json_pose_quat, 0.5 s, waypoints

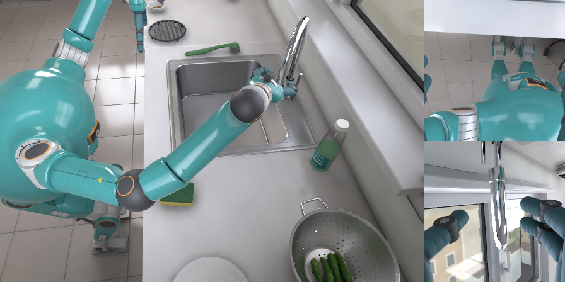R 740 -132 1184, 57 74 -37, -79 61 1, 52, tips 0 -36 146, 12 34 146, -12 34 147. L 367 145 1173, -7 0 -100, 0 -100 0, 126, tips 0 75 145, 12 -74 147, -12 -74 147. Camera 467 -723 1703, 10 61 -79, 99 -13 3
{"right": {"position": [0.740, -0.132, 1.184], "rotation": [0.503, -0.362, 0.743, 0.252], "gripper": 0.052, "thumb": [0.000, -0.036, 0.146], "index": [0.012, 0.034, 0.146], "middle": [-0.012, 0.034, 0.147]}, "left": {"position": [0.367, 0.145, 1.173], "rotation": [0.001, -0.999, 0.000, 0.036], "gripper": 0.126, "thumb": [0.000, 0.075, 0.145], "index": [0.012, -0.074, 0.147], "middle": [-0.012, -0.074, 0.147]}}

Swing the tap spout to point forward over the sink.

{"right": {"position": [0.759, -0.100, 1.166], "rotation": [0.505, -0.358, 0.745, 0.250], "gripper": 0.041, "thumb": [0.000, -0.031, 0.146], "index": [0.012, 0.029, 0.147], "middle": [-0.012, 0.028, 0.147]}}
